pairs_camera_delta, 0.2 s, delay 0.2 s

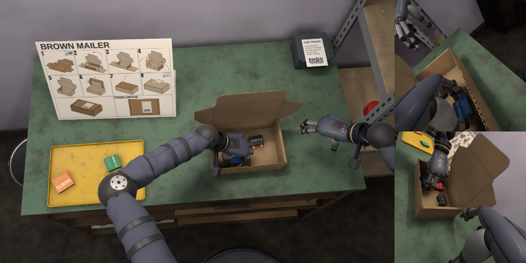R 385 26 1217, -7 31 95, -82 -56 12, 96, tips 15 -12 123, 24 105 124, 7 106 125, -10 40 66, -21 39 60. L 130 91 1293, -1 36 93, -100 8 -4, 36, tips 15 -20 124, 24 -70 126, 6 -71 125, -10 -43 56, -22 -42 51. Base. Camera 1266, 0 -36 -93

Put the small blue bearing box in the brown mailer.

R: position x=+0 y=+0 z=+0 grip=-1 thumb thumb_x=+0 thumb_y=+1 thumb_z=+0 index index_x=+0 index_y=+0 index_z=+0 middle middle_x=+0 middle_y=+0 middle_z=+0 ring ring_x=+0 ring_y=+0 ring_z=+0 little little_x=+0 little_y=+0 little_z=+0 | L: position x=+0 y=+0 z=+1 rotation rx=+0.2 ry=+0.0 rz=+0.0 grip=+9 thumb thumb_x=+0 thumb_y=+5 thumb_z=+0 index index_x=+0 index_y=-5 index_z=+0 middle middle_x=+0 middle_y=-5 middle_z=+0 ring ring_x=+0 ring_y=+0 ring_z=+0 little little_x=+0 little_y=+0 little_z=+0 | base forward=+0 left=+0 turn_left=+0.0
